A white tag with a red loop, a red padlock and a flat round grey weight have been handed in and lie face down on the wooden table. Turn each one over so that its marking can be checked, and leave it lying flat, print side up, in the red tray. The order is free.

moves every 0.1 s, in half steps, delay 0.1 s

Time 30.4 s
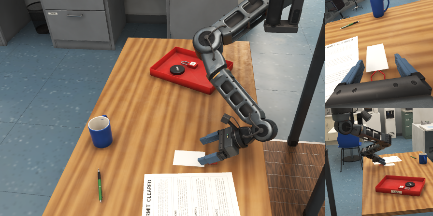C540 R527709440416553513515500599087e538639504

hold
hold
hold
hold
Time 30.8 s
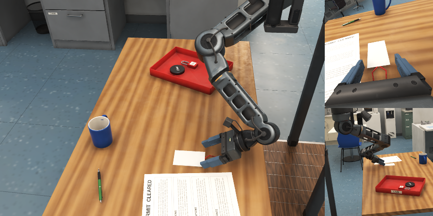C540 R527709440416553513515500599087e538639504

hold
R499494504
hold
hold
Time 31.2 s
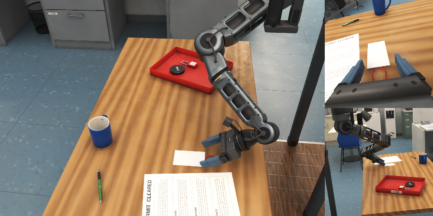C540 R527709440416553513515500599087e538638504

hold
R501500498500500500497
R499502497
R498504496
R497506498
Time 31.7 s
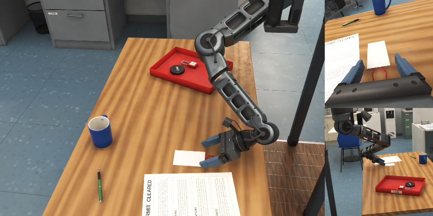C540 R527710440416553513515500599087e539639504

R497508498500502500500
R498508499500502500497
R500506500
R502496501
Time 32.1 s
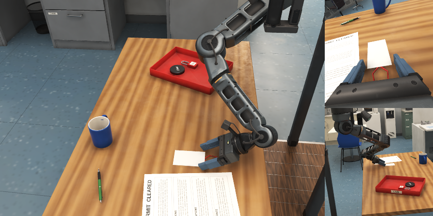C540 R526712439416553514516500599080e539640503

hold
hold
hold
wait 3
R504496501500500500497
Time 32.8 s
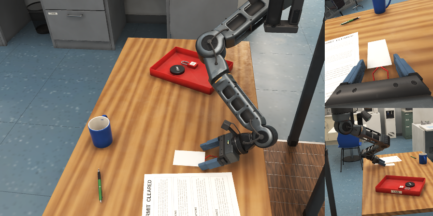C540 R526712439416553513516500599081e539640503

hold
R504496501
R503496502500500500497
hold
